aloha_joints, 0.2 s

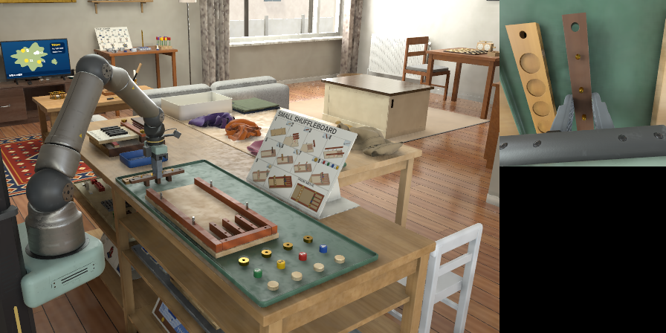R joints -25 39 -7 92 6 50 33, 569 195 44, 0 0 -100, -29 -96 0, 25. Torso joints 407. Base. Camera -558 -1156 693, 73 59 -34, 63 -78 0
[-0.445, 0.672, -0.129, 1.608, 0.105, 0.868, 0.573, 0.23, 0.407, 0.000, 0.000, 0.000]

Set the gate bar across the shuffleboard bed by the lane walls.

[-0.445, 0.672, -0.129, 1.607, 0.105, 0.868, 0.573, 0.00, 0.407, 0.000, 0.000, 0.000]
